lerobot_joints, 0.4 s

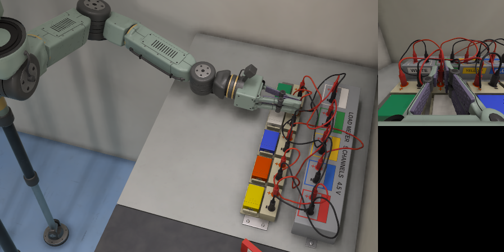R joints -71 74 102 106 25 -19 82, 904 41 67, 94 -32 -7, -32 -95 0, 12. Torso joints 619. Base. Camera 621 -873 1084, 1 64 -77, 100 -2 -1
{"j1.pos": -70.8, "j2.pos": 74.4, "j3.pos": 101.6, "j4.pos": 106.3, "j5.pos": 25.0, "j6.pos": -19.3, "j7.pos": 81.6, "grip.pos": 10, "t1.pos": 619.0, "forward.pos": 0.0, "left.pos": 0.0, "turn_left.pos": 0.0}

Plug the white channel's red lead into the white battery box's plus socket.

{"j1.pos": -70.9, "j2.pos": 70.8, "j3.pos": 102.2, "j4.pos": 104.3, "j5.pos": 27.8, "j6.pos": -17.8, "j7.pos": 82.0, "grip.pos": 5, "t1.pos": 618.5, "forward.pos": 0.1, "left.pos": 0.0, "turn_left.pos": 0.0}
